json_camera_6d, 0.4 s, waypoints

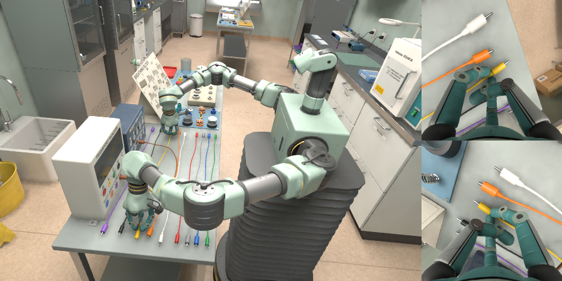R -204 -40 1320, -5 64 77, -8 76 -64, 13, tips 0 28 102, 7 2 144, -8 1 144. L -240 294 849, -9 93 35, -3 35 -94, 21, tips 0 -29 103, 10 -6 146, -14 -7 146. Base. Camera 1614, 7 -81 -58
{"right": {"position": [-0.204, -0.040, 1.320], "rotation": [0.996, 0.090, -0.010, -0.076, 0.765, -0.640], "gripper": 0.013, "thumb": [0.000, 0.028, 0.102], "index": [0.007, 0.002, 0.144], "middle": [-0.008, 0.001, 0.144]}, "left": {"position": [-0.240, 0.294, 0.849], "rotation": [0.996, 0.093, -0.002, -0.034, 0.347, -0.937], "gripper": 0.021, "thumb": [0.000, -0.029, 0.103], "index": [0.010, -0.006, 0.146], "middle": [-0.014, -0.007, 0.146]}, "base": [0.000, 0.000, 0.000]}

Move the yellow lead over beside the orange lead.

{"right": {"position": [-0.203, -0.040, 1.320], "rotation": [0.996, 0.091, -0.010, -0.076, 0.765, -0.640], "gripper": 0.027, "thumb": [0.000, 0.029, 0.102], "index": [0.021, 0.010, 0.145], "middle": [-0.022, 0.009, 0.145]}, "left": {"position": [-0.240, 0.293, 0.849], "rotation": [0.996, 0.093, -0.002, -0.034, 0.347, -0.937], "gripper": 0.024, "thumb": [0.000, -0.029, 0.103], "index": [0.014, -0.008, 0.147], "middle": [-0.014, -0.008, 0.146]}, "base": [0.000, 0.000, 0.000]}
